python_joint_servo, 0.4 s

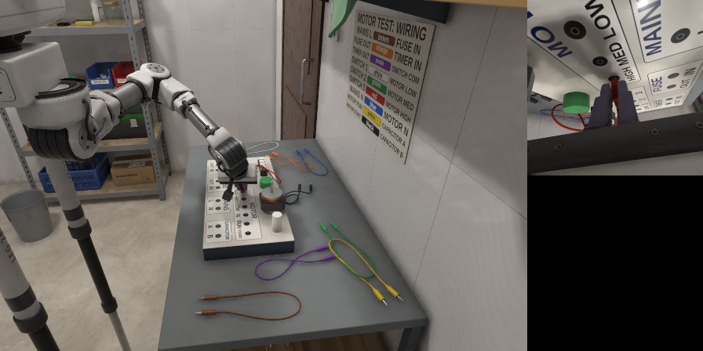R joints -73 96 111 129 -56 -96 -140, 617 200 71, 12 57 -81, -98 17 -3, 9. Torso joints 674. Base. Camera 584 -718 636, 10 86 -50, 99 -12 -1
arm.servo_j([-1.278, 1.673, 1.935, 2.257, -0.981, -1.682, -2.449])
arm.gripper.move(0.009)
torso.move(0.674)
base.move(0.000, 0.000, 0.000)

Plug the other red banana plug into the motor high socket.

arm.servo_j([-1.265, 1.663, 1.975, 2.237, -0.959, -1.656, -2.460])
arm.gripper.move(0.000)
